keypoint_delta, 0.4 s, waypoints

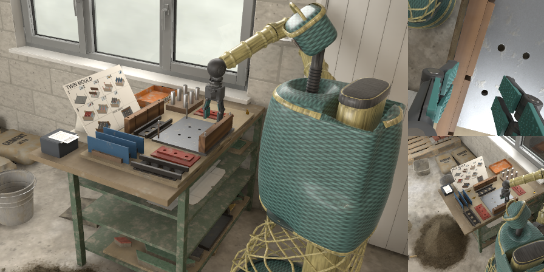R 83 764 1814, 0 100 0, -90 0 44, 56. Base. Camera 1654, 2 43 90, 100 -5 0

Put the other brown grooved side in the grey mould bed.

R367488564500500499500500499 B500500500
